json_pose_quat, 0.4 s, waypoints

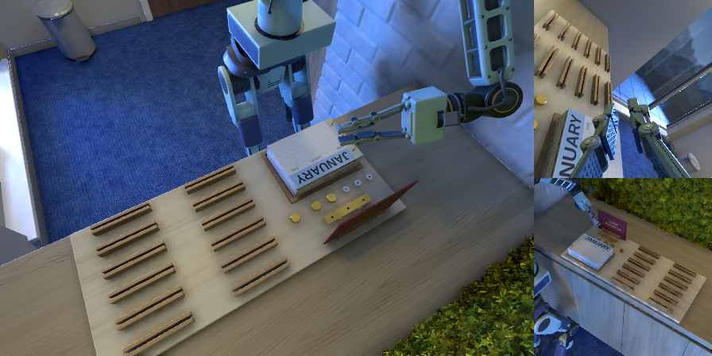R 483 -103 222, -38 -88 -27, -53 -3 85, 17. Base. Camera 716 -445 687, -41 26 -87, 49 87 3
{"arm": {"position": [0.483, -0.103, 0.222], "rotation": [0.603, 0.717, -0.349, 0.027], "gripper": 0.017}, "base": [0.000, 0.000, 0.000]}

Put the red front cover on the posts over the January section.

{"arm": {"position": [0.513, -0.096, 0.249], "rotation": [0.538, 0.706, -0.445, 0.123], "gripper": 0.026}}
